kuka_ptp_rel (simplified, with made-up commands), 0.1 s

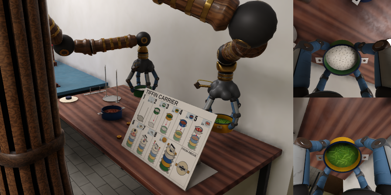R joints 84 71 -115 106 64 -72 59, 521 -492 105, 0 0 -100, 87 -48 0, 102, tips 0 -60 178, 61 0 179, 0 62 179, -60 0 178. L joints 20 41 -68 81 38 -98 11, 689 30 104, 0 1 -100, -81 58 1, 102, tips 0 60 178, 60 0 178, 0 -62 179, -61 0 179. Torso joints 403. Base. Camera -524 -821 581, 78 53 -34, 56 -83 0

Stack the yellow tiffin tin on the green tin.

R: GRIP(87.0)
L: PTP_REL {A1 0.03, A2 0.25, A3 0.31, A4 0.76, A5 0.23, A6 -0.89, A7 0.24}
L: GRIP(86.9)
